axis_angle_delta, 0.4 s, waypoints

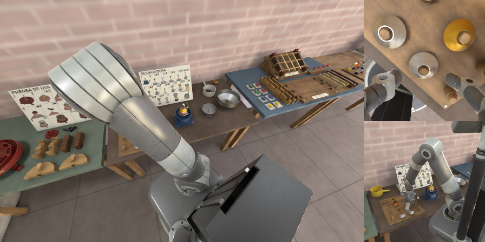R 444 26 70, 1 -3 -100, 37 -93 3, 62, tips 0 -44 176, 30 124 157, 0 42 178, -30 124 157. Base. Camera -4 109 792, 45 -39 -80, -65 -76 0

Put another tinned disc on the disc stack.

position: -0.2 -0.1 -4.7; rotation: -0.32 -0.61 -0.72 0.6; gripper: 6.3; thumb: 0.0 0.0 0.0; index: 0.0 0.0 0.0; middle: 0.0 0.0 0.0; ring: 0.0 -0.1 0.1
base: 0.0 0.0 0.0
